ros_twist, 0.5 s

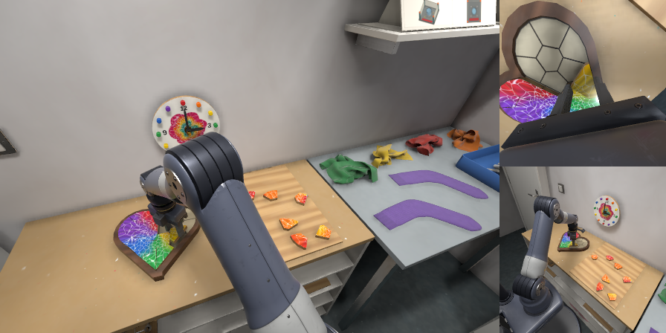R 537 211 68, 0 -1 -100, -71 -71 1, 43. Base. Camera 22 126 709, 73 -26 -63, -34 -94 0

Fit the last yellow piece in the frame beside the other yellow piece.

twist: {linear: {x: -0.004, y: 0.007, z: -0.003}, angular: {x: 0.01, y: 0.00, z: -0.02}}
gripper: {position: 0.033}
cmd_vel: {linear: {x: 0.000, y: 0.000}, angular: {z: 0.000}}
